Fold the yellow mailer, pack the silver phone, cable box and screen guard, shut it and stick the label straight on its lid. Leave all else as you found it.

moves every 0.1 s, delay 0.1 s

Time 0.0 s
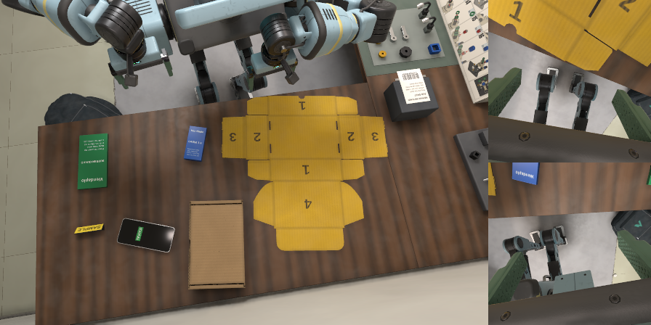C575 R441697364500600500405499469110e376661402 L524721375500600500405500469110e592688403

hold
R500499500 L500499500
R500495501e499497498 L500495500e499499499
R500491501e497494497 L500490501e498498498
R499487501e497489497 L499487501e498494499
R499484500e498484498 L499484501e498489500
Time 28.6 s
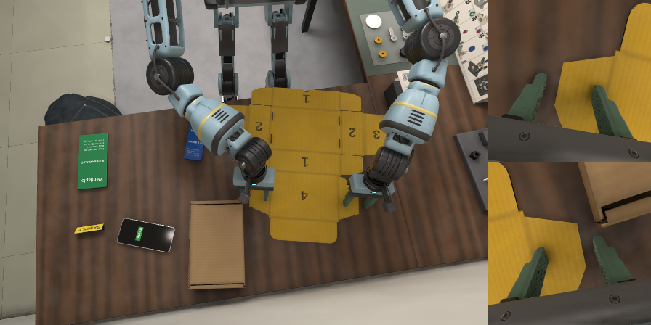C575 R512748292504594466401507508055e455696366 L589750287490594467401492507055e618673374

R500500500 L500499500
hold
hold
hold
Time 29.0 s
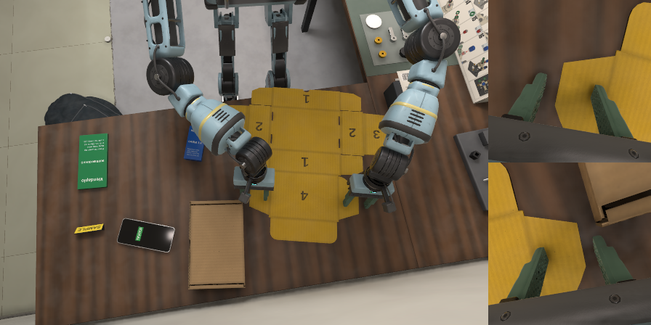C575 R512748292504594466401507508055e455696366 L589750287490594467401492507055e618673374

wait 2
L499501500
L499503500500500499500
L499505499
L500500500500500500500
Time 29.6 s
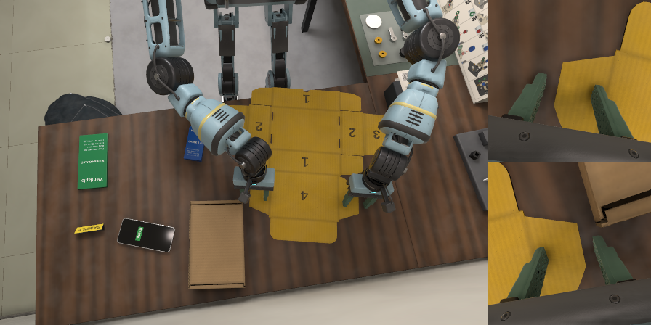C575 R512748292504594466401507508055e455696366 L589750287491594467401493507055e618673374

hold
hold
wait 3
L499500500
R501500499 L499500501
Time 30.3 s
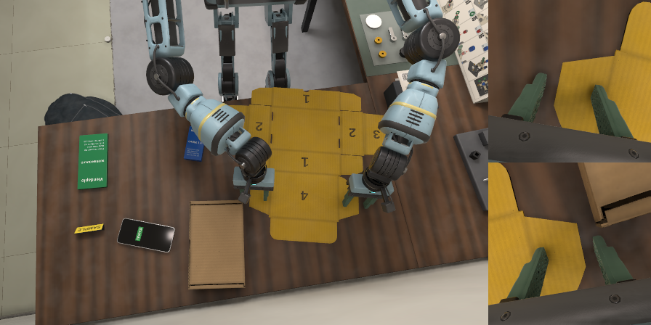C575 R511748292504594466401507508055e455696366 L589750287490594467401492507055e618673374

R502500498500499499500 L498500503
R503500498 L498500503
R504500499 L496500501
R505500500 L496500500
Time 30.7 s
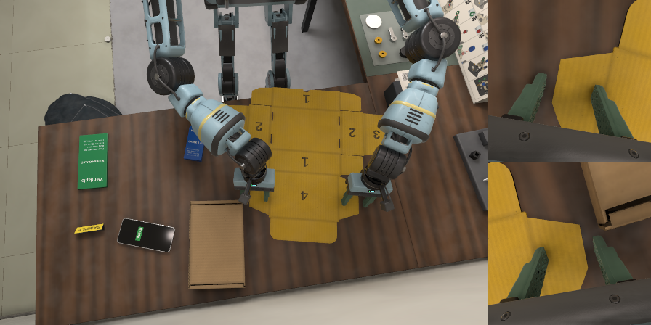C575 R512748291505594466401508507055e456696366 L588750288490594467401492507055e618673374

R504500500 L495500501
R504500500 L495500501
R504500500 L495500500
R504500500 L496500500
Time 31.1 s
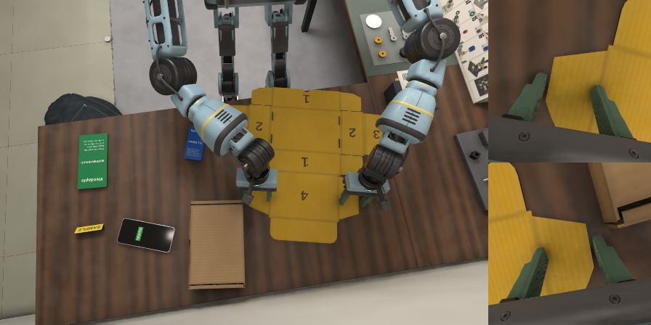C575 R514748291505594466401508507055e458695365 L586750288490594467401492507055e618673374

R504500500 L496500500
R505500500 L494500501
R500500500500500500500 L500500500500500500500
hold
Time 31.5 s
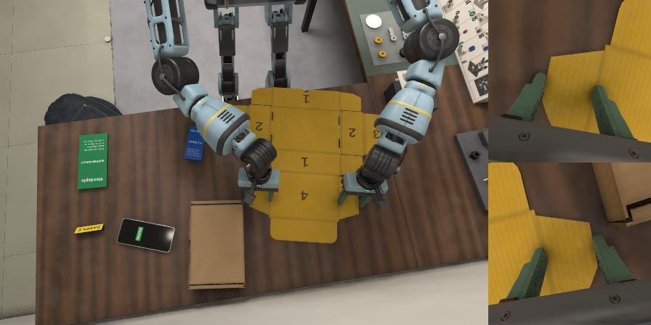C575 R515748291504594466401507507056e459695365 L585750288491594467400493507056e617673374

hold
hold
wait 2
R501502500499500499500 L499501500499500501500
L499502501499500502500
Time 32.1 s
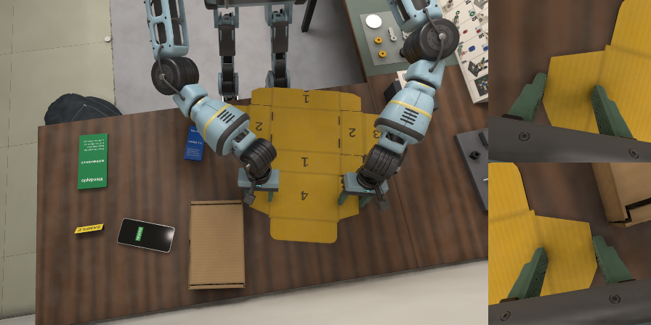C575 R515748291505594466401507507055e459695365 L586750288491594467400493507055e617673374

R502502501 L498501501
R504502500 L497501501
R504500500 L496500501
R505498500 L495498501
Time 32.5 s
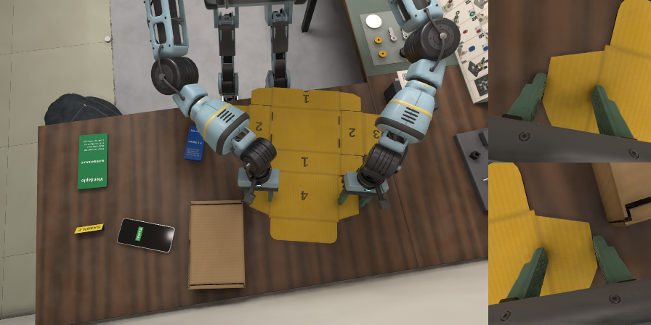C575 R515748291504594465401507507056e459695365 L586750288490593465401492507055e618673374

R506494500 L495494500
R506490500 L494489500
R508486501 L492486501
R510483500 L489484501
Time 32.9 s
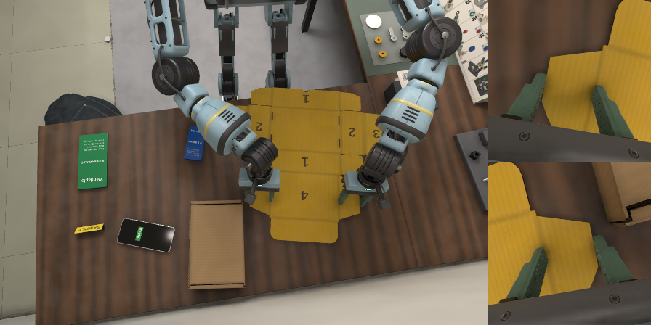C575 R515746291504594465401507507057e459694365 L586748288491593466400493507056e619672374

R516480500 L484481501
R520479500 L480480501
R519485500 L481486501
R513495500 L487495501
